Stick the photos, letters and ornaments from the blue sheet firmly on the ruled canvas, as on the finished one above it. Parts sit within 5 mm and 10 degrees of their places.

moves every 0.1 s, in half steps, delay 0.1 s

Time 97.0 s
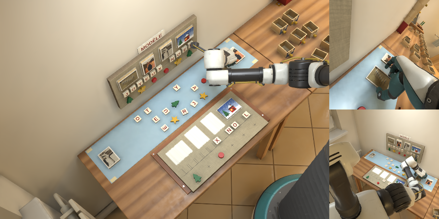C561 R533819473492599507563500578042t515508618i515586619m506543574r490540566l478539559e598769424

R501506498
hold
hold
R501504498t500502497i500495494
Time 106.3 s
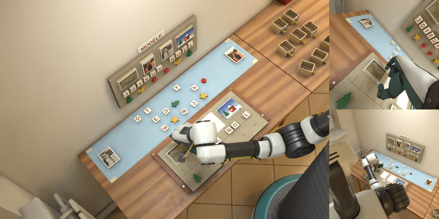C561 R494807379513599494421515560031t515515612i515578613m506543574r490540566l479539559e585777369

R492490603519444499500t501503496i501498498
R493494596518440501500t500502500
R495502588520440502500t501505500i501493499m500500498r500500498l500500498
R495504588520440504500t500501500i500499500m500500499r500500499l500501500
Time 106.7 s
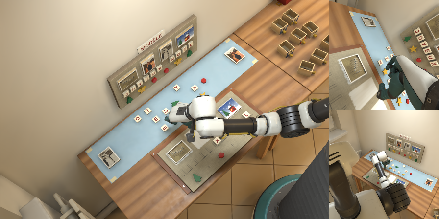C561 R493806400514598511405511529027t516517606i517575607m506543575r490540567l479539560e586778386

R497508585519442506500t501504499i500497500
R498508588519440508500t500499500i499503501m500500501r500500501l500500501
R497512589518440510500
R497514592517440511500i500502500
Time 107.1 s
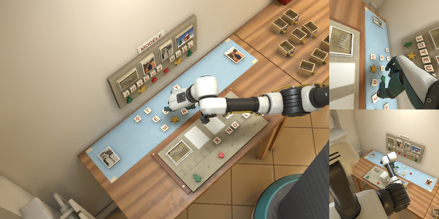C561 R491808418503596528401506489022t516521606i517572607m506543574r490540566l479540560e591776404

R496522594514442512500
R497526597512444511500
R497528589509454512500
R498530574506464510500
